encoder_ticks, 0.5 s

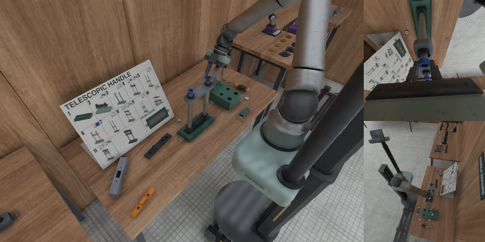R joints 60 37 46 115 6 48 68, 460 -62 995, 0 53 -85, -100 0 0, 27. Torso joints 584. Base. Camera -46 653 1633, 46 -49 -74, -72 -69 0
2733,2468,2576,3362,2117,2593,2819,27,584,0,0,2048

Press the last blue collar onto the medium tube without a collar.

2732,2466,2576,3360,2118,2595,2819,42,584,0,0,2048
